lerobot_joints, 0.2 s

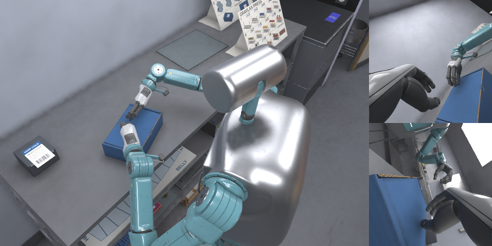R joints 45 35 -28 79 -70 70 79, 549 -157 102, 43 53 -74, -28 85 44, 23, tips 16 29 124, 21 66 125, 5 67 125. L joints 34 27 -41 130 21 -49 22, 469 -1 178, 48 -47 -74, -53 52 -67, 23, tips 15 -28 124, 21 -66 125, 4 -66 125. Torso joints 327. Base. Camera 14 615 1040, 24 -64 -73, -93 -37 2
{"right_j1.pos": 45.3, "right_j2.pos": 35.4, "right_j3.pos": -28.0, "right_j4.pos": 79.5, "right_j5.pos": -70.4, "right_j6.pos": 70.2, "right_j7.pos": 79.3, "right_grip.pos": 24, "right_thumb_x.pos": 16.2, "right_thumb_y.pos": 28.7, "right_thumb_z.pos": 124.3, "right_index_x.pos": 20.9, "right_index_y.pos": 66.4, "right_index_z.pos": 125.3, "right_middle_x.pos": 4.6, "right_middle_y.pos": 66.7, "right_middle_z.pos": 125.0, "left_j1.pos": 33.7, "left_j2.pos": 27.0, "left_j3.pos": -41.0, "left_j4.pos": 129.6, "left_j5.pos": 21.2, "left_j6.pos": -49.3, "left_j7.pos": 21.7, "left_grip.pos": 24, "left_thumb_x.pos": 14.7, "left_thumb_y.pos": -27.6, "left_thumb_z.pos": 124.0, "left_index_x.pos": 21.3, "left_index_y.pos": -66.0, "left_index_z.pos": 125.1, "left_middle_x.pos": 4.2, "left_middle_y.pos": -65.9, "left_middle_z.pos": 125.3, "t1.pos": 327.1, "forward.pos": 0.0, "left.pos": 0.0, "turn_left.pos": 0.0}

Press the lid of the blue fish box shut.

{"right_j1.pos": 45.2, "right_j2.pos": 34.8, "right_j3.pos": -28.2, "right_j4.pos": 78.4, "right_j5.pos": -70.4, "right_j6.pos": 70.4, "right_j7.pos": 78.7, "right_grip.pos": 33, "right_thumb_x.pos": 20.2, "right_thumb_y.pos": 20.2, "right_thumb_z.pos": 125.3, "right_index_x.pos": 21.1, "right_index_y.pos": 66.3, "right_index_z.pos": 124.7, "right_middle_x.pos": 4.6, "right_middle_y.pos": 66.8, "right_middle_z.pos": 124.9, "left_j1.pos": 33.9, "left_j2.pos": 26.9, "left_j3.pos": -41.0, "left_j4.pos": 129.3, "left_j5.pos": 21.3, "left_j6.pos": -49.2, "left_j7.pos": 21.6, "left_grip.pos": 25, "left_thumb_x.pos": 14.7, "left_thumb_y.pos": -27.5, "left_thumb_z.pos": 123.9, "left_index_x.pos": 21.3, "left_index_y.pos": -65.5, "left_index_z.pos": 125.0, "left_middle_x.pos": 4.2, "left_middle_y.pos": -66.1, "left_middle_z.pos": 125.4, "t1.pos": 326.7, "forward.pos": 0.0, "left.pos": -0.2, "turn_left.pos": 0.0}
